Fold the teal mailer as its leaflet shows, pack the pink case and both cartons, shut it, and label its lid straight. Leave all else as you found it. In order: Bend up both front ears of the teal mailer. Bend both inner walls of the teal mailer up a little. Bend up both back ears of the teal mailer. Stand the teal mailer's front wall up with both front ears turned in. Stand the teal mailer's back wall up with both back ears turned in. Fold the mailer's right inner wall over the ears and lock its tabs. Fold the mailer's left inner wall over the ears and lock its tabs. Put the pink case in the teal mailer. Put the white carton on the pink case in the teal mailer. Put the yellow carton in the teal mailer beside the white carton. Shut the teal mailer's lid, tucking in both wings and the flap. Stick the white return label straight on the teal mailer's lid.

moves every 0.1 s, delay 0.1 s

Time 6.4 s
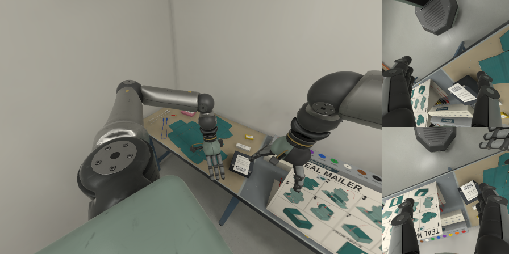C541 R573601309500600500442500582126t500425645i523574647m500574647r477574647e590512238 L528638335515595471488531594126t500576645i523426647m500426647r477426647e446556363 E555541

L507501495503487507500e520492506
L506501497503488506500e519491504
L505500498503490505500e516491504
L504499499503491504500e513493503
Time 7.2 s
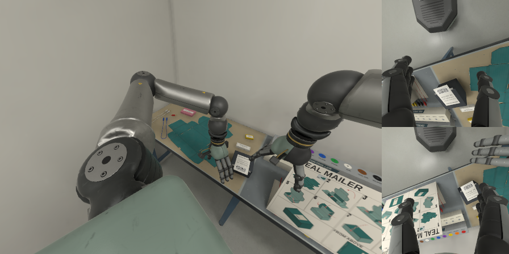C541 R573600309500600500442500582126t500425645i523574647m500574647r477574647e590512238 L532638334508598482458520589126t500576645i523426647m500426647r477426647e457550365 E555541

Le503496500
hold
hold
hold
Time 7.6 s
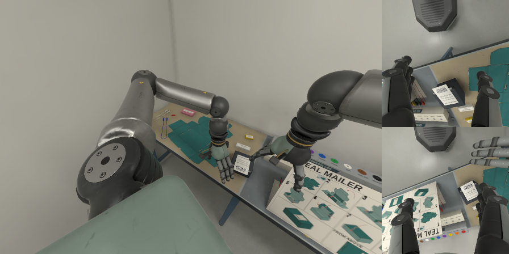C541 R573601309500600500442500582126t500425645i523574647m500574647r477574647e590512238 L532639334508598482457520588126t500576645i523426647m500426647r477426647e458549365 E555541

hold
hold
L499498497
hold
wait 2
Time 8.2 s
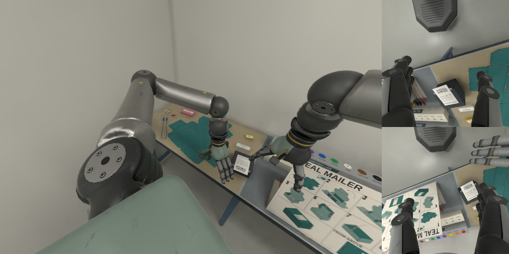C541 R573601309500600500442500582126t500425645i523574647m500574647r477574647e590512238 L531638334508598482457520588126t500576645i523426647m500426647r477426647e457549365 E555541

B501502501
L500499499 B503508503
B507516507
B510524510
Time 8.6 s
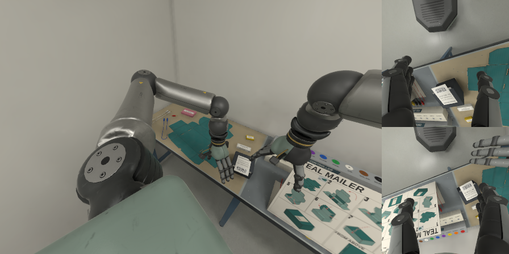C541 R573600310500600501442499582126t500425645i523574647m500574647r477574647e590512240 L531638335508598483457519588126t500576645i523426647m500426647r477426647e457549367 E555541

L499501502500500500500 B513532514
B516540516
B519546519
L498499500 B520551521
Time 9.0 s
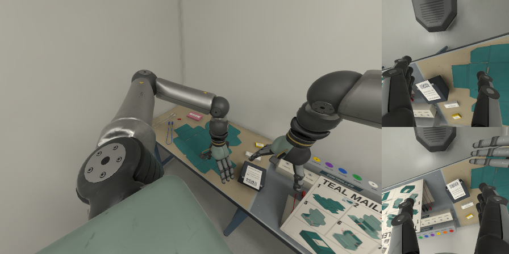C541 R573601310500600500442500582126t500425645i523574647m500574647r477574647e590512239 L532638335508598483457519588126t500576645i523426647m500426647r477426647e457549366 E555541

B521554523
B523557524
B524560526
B524560526
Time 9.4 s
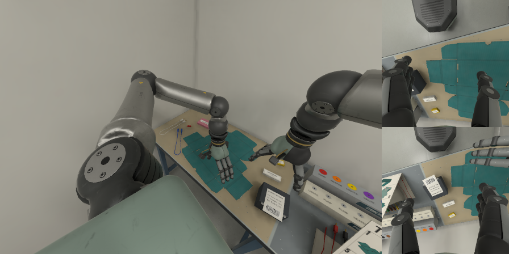C541 R573601310500600500442500582126t500425645i523574647m500574647r477574647e590512239 L531638335508598483457519588126t500576645i523426647m500426647r477426647e457549366 E555541

B523559525
B523557524
B522555523
B520551522
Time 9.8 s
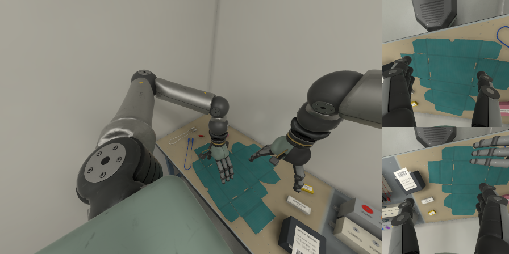C541 R573601309500600500442500582126t500425645i523574647m500574647r477574647e590512237 L531638334508598483457519588126t500576645i523426647m500426647r477426647e458549365 E555541

B518545519
B516540517
B513533514
B510525511
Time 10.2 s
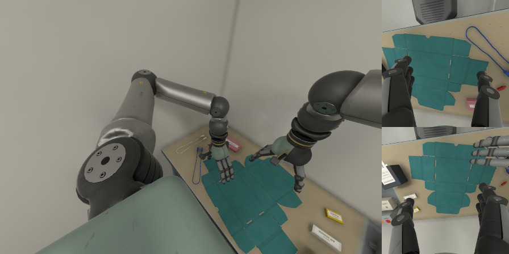C541 R573601309500600500442500582126t500425645i523574647m500574647r477574647e591512236 L532638333508598482457519588126t500576645i523426647m500426647r477426647e458549364 E555541

B508517507
B504509504
hold
hold
